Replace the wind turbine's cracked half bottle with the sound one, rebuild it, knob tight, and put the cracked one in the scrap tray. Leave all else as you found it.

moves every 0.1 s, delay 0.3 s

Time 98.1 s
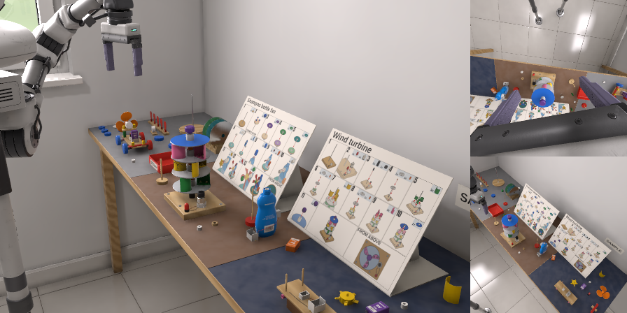C521 R421569584499600501424499565110e355555628

hold
B499497500
B496490500
B492480500
B489471500
B487465500
B487464500
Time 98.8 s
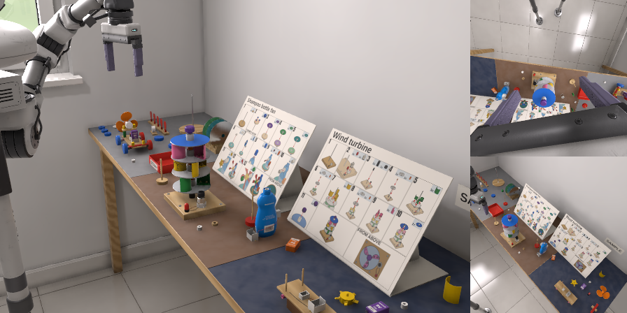C521 R422569582499600500424499565110e356555626

B488468500
B490475500
B494484500
hold
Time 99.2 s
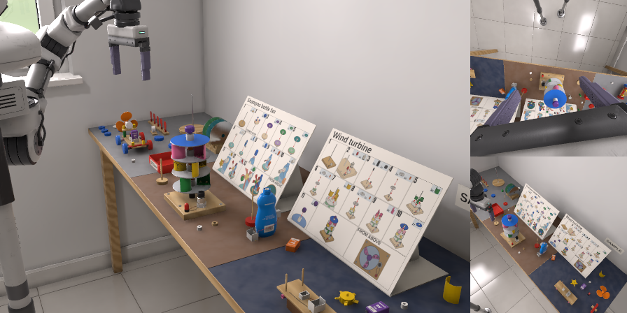C521 R429569568499600501424499565110e363555614

hold
hold
hold
hold
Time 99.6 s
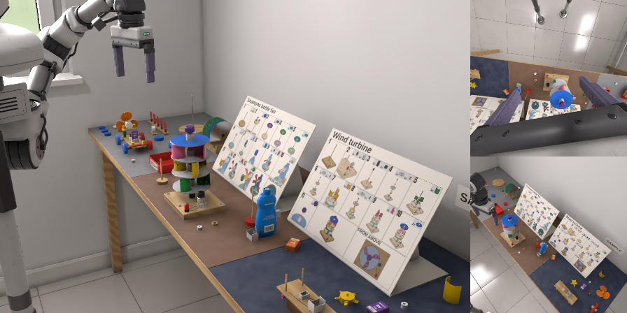C521 R432568563499600501424499565110e367555607

hold
hold
R503504506500500500496e497500500
R508509513500500500485e498504503
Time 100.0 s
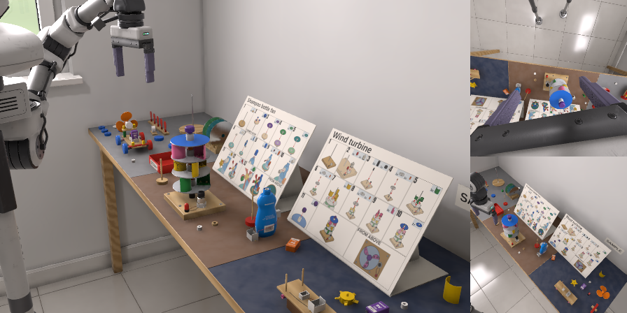C521 R432569563499600501424499565110e366555607

R514517524e501512507
R520523532500501500472e505518511
R524528538e506522512
R525529540500501499476e507523512
R525531541500501499500e506521510
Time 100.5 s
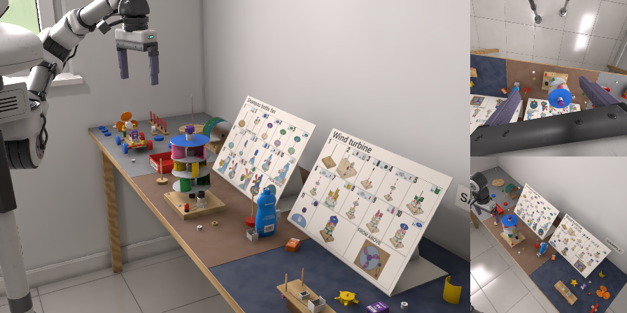C521 R434571567499600501424499565110e366557609

R525531541500501499487e501509505
R525531541e502507503
R525530541501501499490e507512505
R524531539e511516506
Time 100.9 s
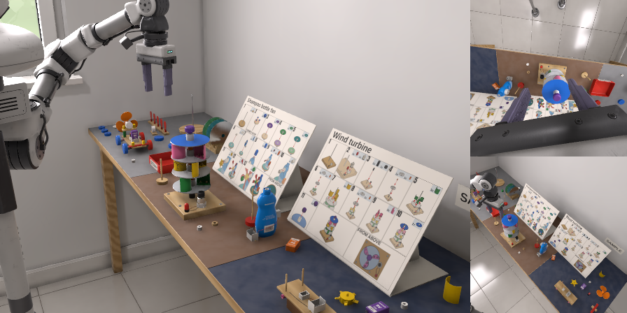C521 R445584584499600500425500566071e369566613

R522529536500502499496e511517506
R516523526
R510517516
R505509507501500500500
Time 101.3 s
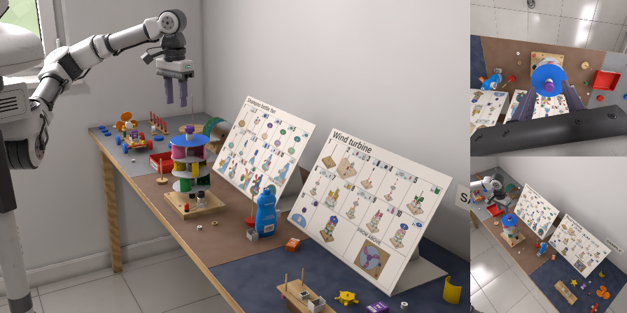C521 R455597601500600500426500567048e371570615

hold
hold
R500499500
hold
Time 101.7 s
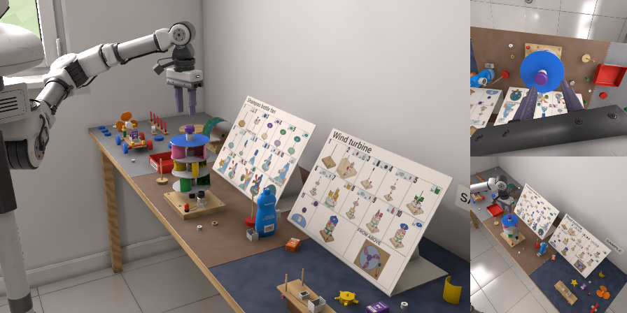C521 R460604609500600499427500568044e374575617

R501501499500505500500
R501503498500513500500
R502506496500523500500e499496499
R503507495500531500500e500496499
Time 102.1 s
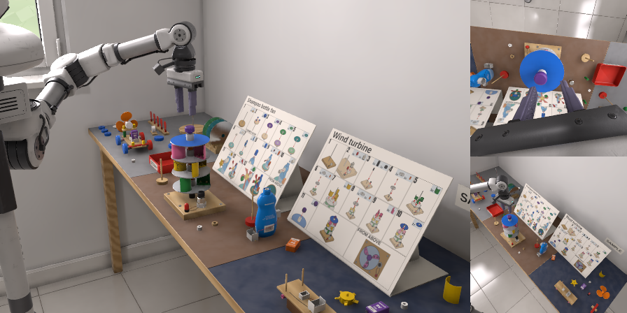C521 R460604609500600500427500568044e374575617

R504508494500537500500e503504501
R505510493500539500500
R504510495500533500500
R502510496500524500500
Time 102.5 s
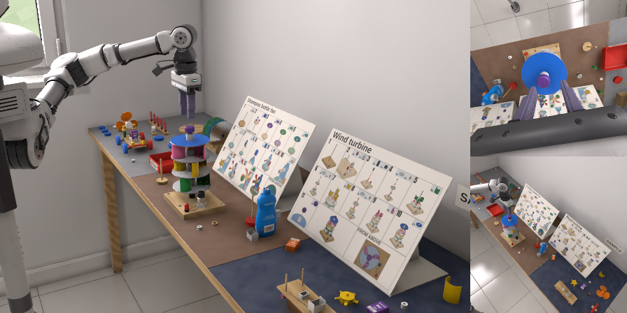C521 R461606607500600500455500590044e374574616

R501514497500514500500
R501519498500506500500
R500518500500502500500
R500513500
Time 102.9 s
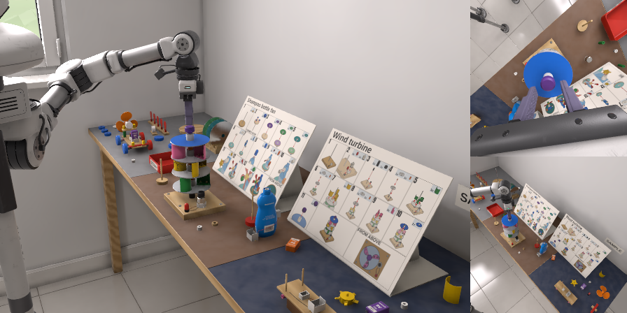C521 R462611605499600500496500600044e377579618

R500507500
R500503500500500500476
hold
hold
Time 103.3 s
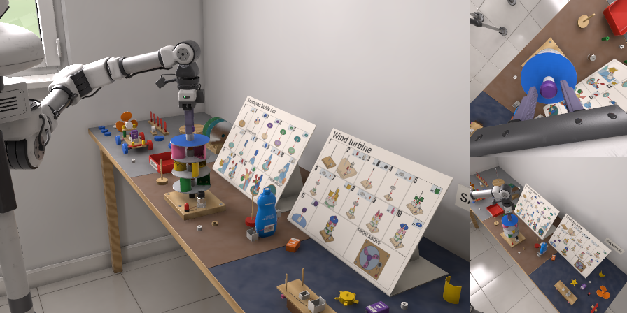C521 R463617605499600500499500600044e376583619

R500500500
hold
hold
hold
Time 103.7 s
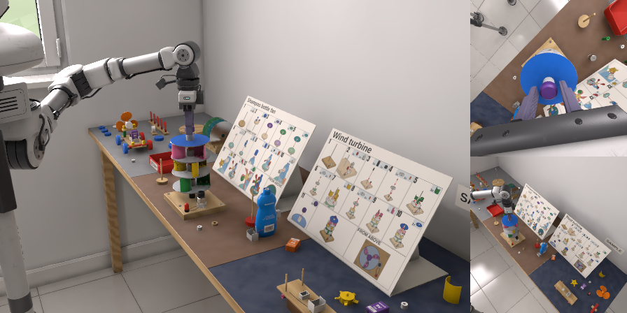C521 R463617605499600500500500600033e376583619

hold
R500501500500493500500
R500501500500485500500
R500501500500476500500
R500501500500469500500
R500501500500457500500
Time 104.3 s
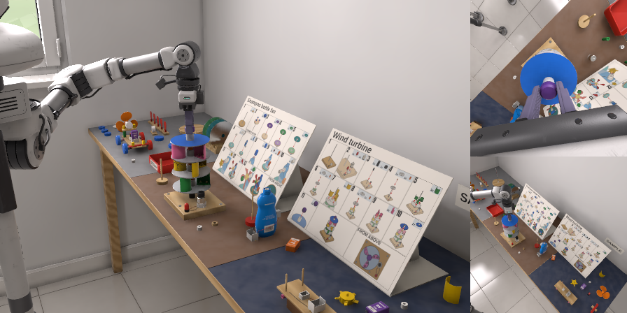C521 R463617605499600500497500600029e376583619

R500501500500447500500
R500501500500442501500
R500501500500441501500
R500501500500440500500e496481494
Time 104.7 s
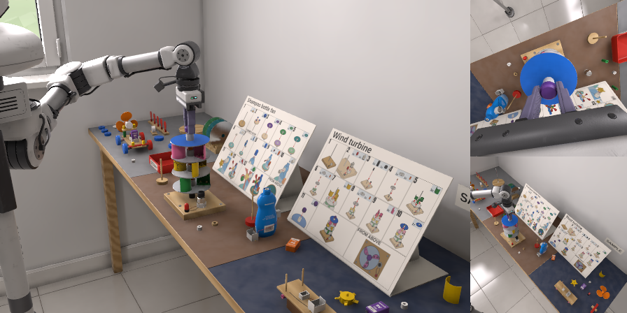C521 R463617605499600500463500593029e375580618

R500501500500440500500
R500501500500440501500
R500501500499441501500e500496498
R500501500500441500500e499500500
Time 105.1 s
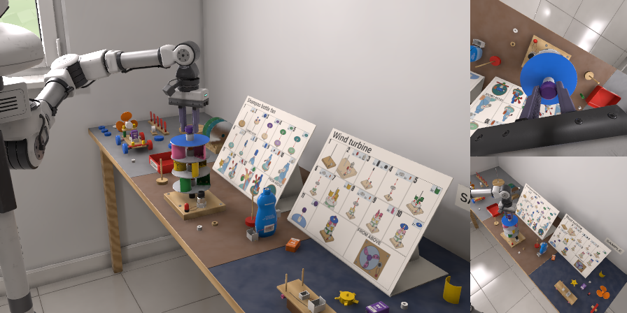C521 R463617605500600500404500527029e374574616

R500501500500440500500e501506502
R500501500499440501500
R500501500499440501500e501503501
R500501500500440500500e500499500
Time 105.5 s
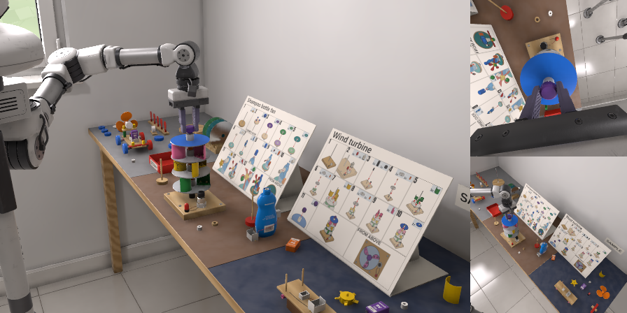C521 R463617605500600500416500446029e373570615

R500501500500441500500e500504502
R500501500500441500500e500502501
R500501500499440501500e500500500
R500501500499440500500e500500500
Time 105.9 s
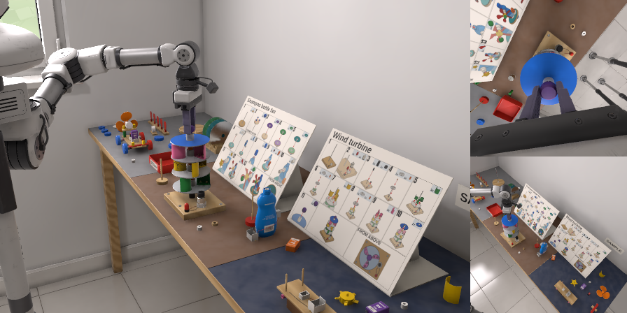C521 R463617605499600500485500401029e373570615

R500501500500440500500
R500501500500440500500e500502501
R500501500500440500500
R500501500500441500500e501505502
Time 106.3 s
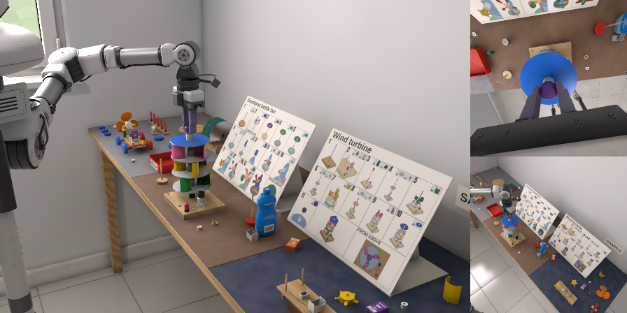C521 R463617605499600500563500423029e373570615

R500501500500441500500e500503501
R500501500499441500500e501506502
R500501500500440500500e500500500
R500501500500440501500
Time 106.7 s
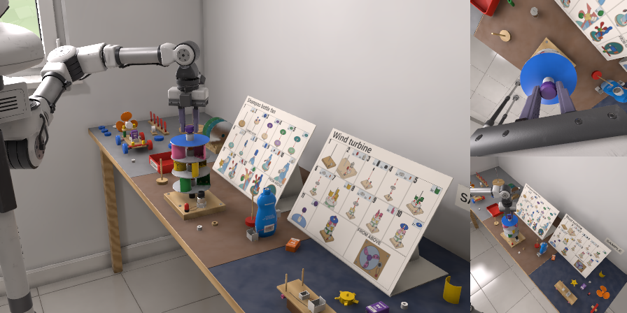C521 R463617605500600500600500496029e373569615

R500501500500444501500
R500501500500464500500
R499501500499485500500
hold
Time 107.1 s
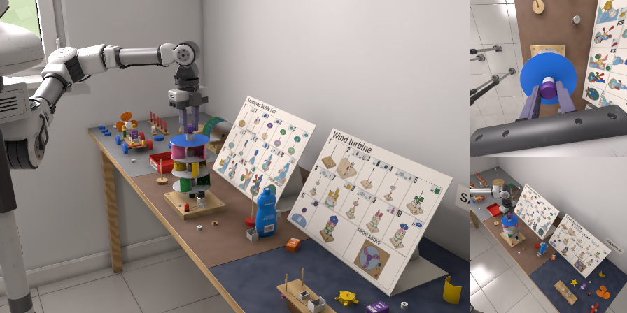C521 R463617605499600500570500572029e373569615

hold
R500500500500500500500
hold
hold
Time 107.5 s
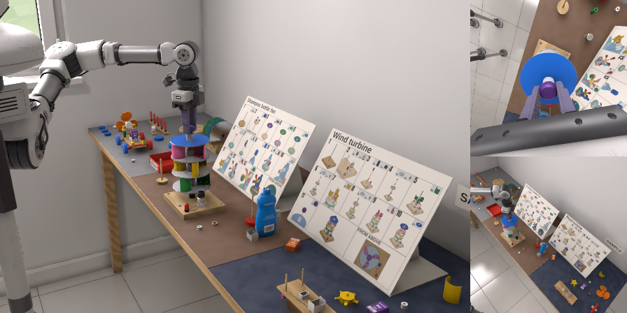C521 R463617605500600500543500590029e372566613

hold
R500500500500500500510
R500500500500500500507
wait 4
R500500500500502500500
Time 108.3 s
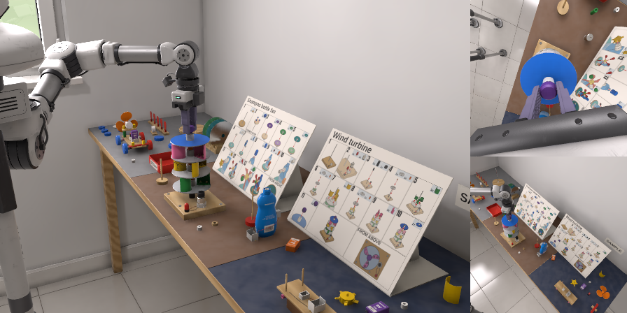C521 R463617605500600500542500591036e372566613

R500500500500521501500
R500501500500545501500
R500501500500559500500
R499501500500563499500
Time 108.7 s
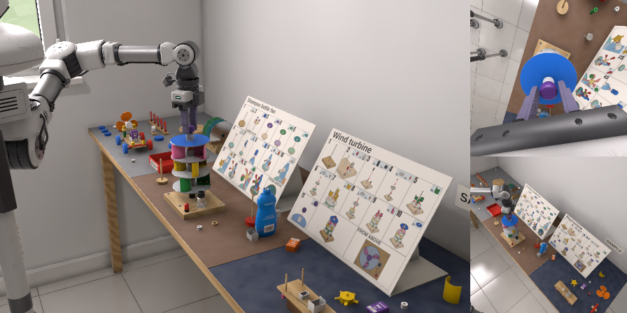C521 R463617605500600500545500589036e372566613

R500500500500564499500e502522508
R500500500500564500500
R501500500500563500500
R500500500500563500500
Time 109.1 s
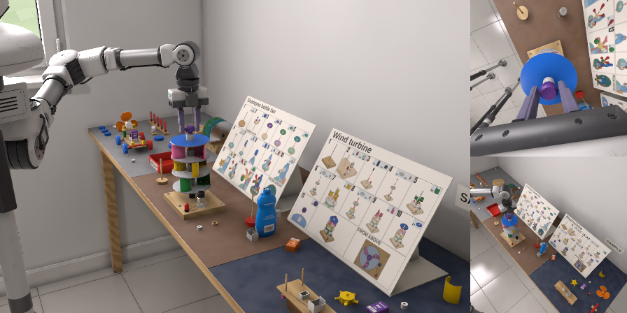C521 R462617605500600500596500528036e373572616

R500500500500563500500e501503501
R500500500500564500500
R500500500500564499500e500497499
R500501500500563499500e499498499
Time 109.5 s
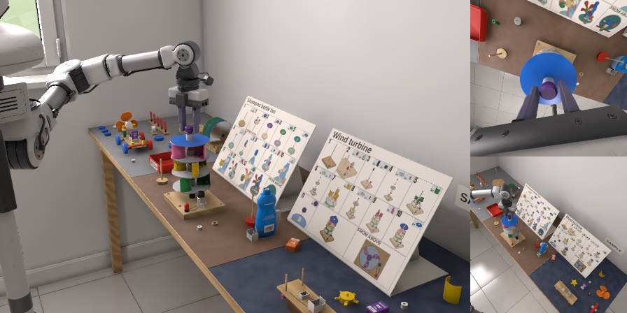C521 R463617605499600500582500442036e375579618

R500500500500563500500
R500499500500564500500e499499500
R500500500500564500500
R499500500500563499500e499499500
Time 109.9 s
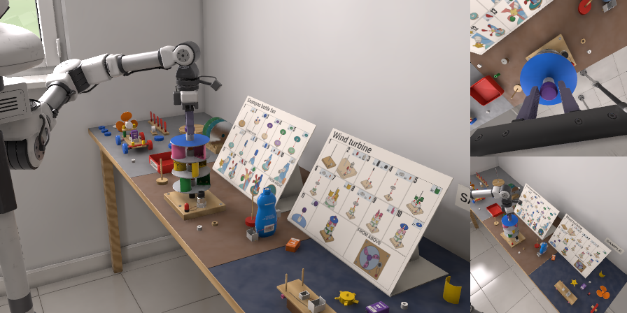C521 R463617605499600500506500400036e375579618

R500501500500563499500e500497499
R500500500500563500500
R500500500500564500500e499499500
R500500500500564500500e500500500
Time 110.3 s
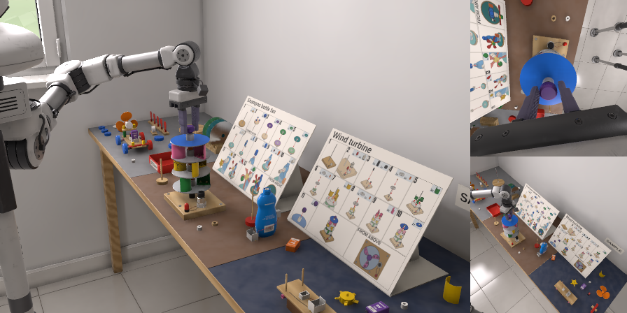C521 R463617605499600500426499433036e375580618

R500500500500563500500e500501500
R500500500500562500489e500497499
R500500500500543500500
R500499500500519500500
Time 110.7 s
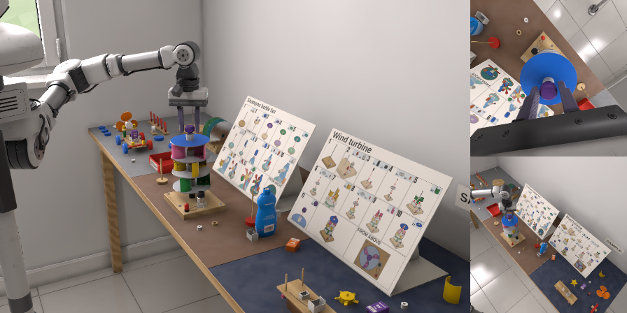C521 R462617605499600500401499517036e375579618

R500500500
R500500501500501500500
hold
R500500500500498500500
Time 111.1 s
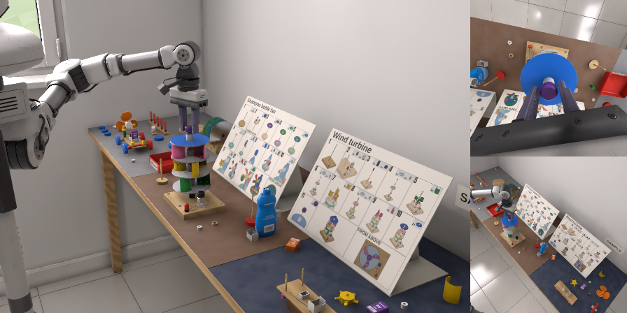C521 R463617605499600500421499562031e375579618

R500500500500479500493
R500500500500456500504
R500500501500441500500
R500501501500437500500
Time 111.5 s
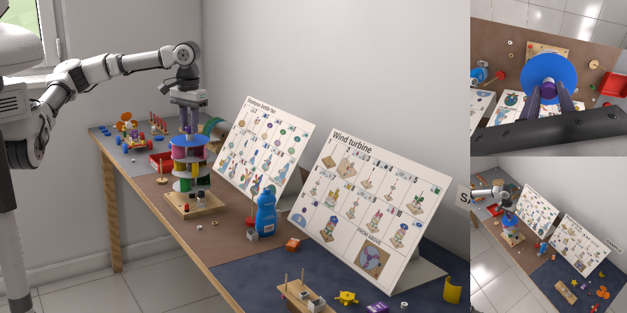C521 R463617605499600500420500560029e375579618

R500501501500437501500
R500501501500436501500e499489496
R499501501500436501500e499493497
R499501501500436501500e500500500
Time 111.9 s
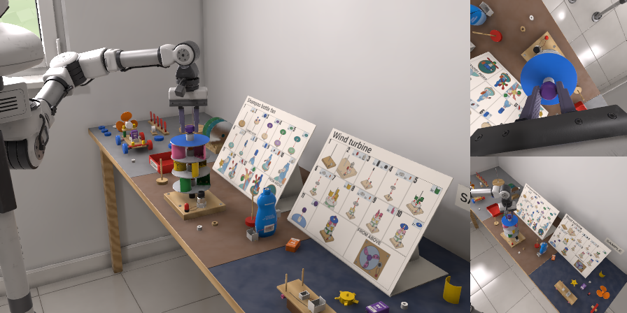C521 R463617605500600500402500483029e374574616

R499500501500437501500e500499500
R499500500500437501500e501502501
R499500500500436501500e500500500
R499501500499436501500e500499499
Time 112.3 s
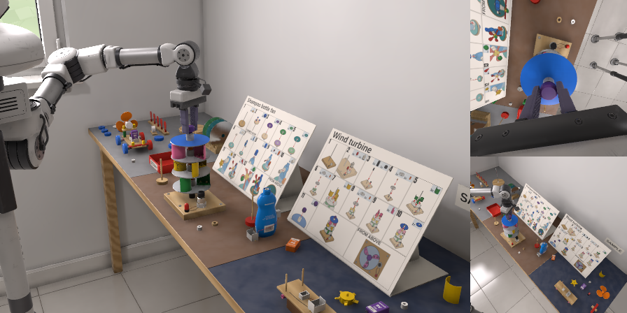C521 R463617605500600500452500412029e373570615

R499501500500436501500e500500500
R499500500500437501500e500500500
R499500500500437500500e500501501
R499500500500436500500e500500500
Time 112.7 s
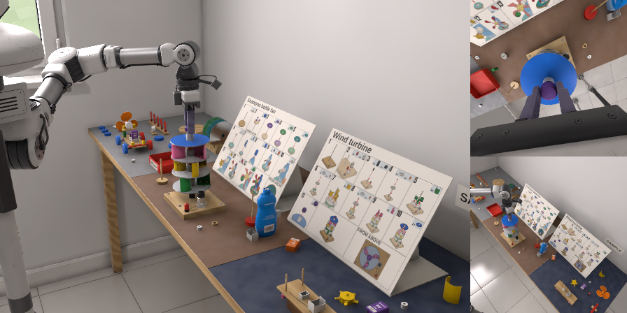C521 R463617605499600500539500408029e373570615

R499500500500436501500e500502501
R499501500499437501500
R500501500500437500500e500500500
R500501500500436501500
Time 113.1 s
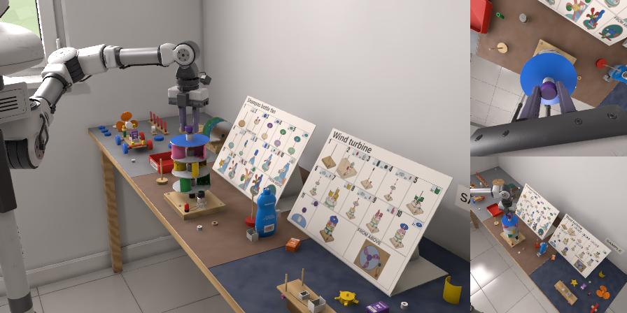C521 R463617605499600500596501473029e373570615

R500500500500436501500e500499499
R500500500500438500500e499500500
R500500500500457500500
R500500500500481501500
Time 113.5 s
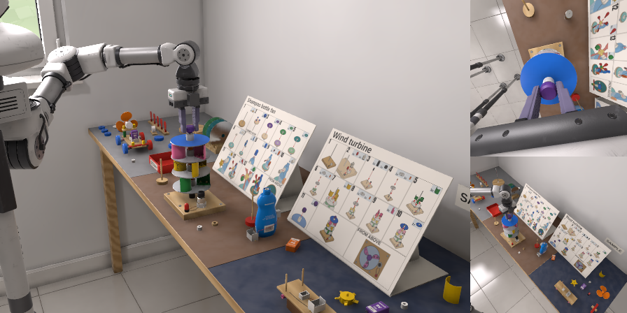C521 R463617605499600500581501558029e373569615

hold
hold
R500501500499500500510
R500501500499500500507
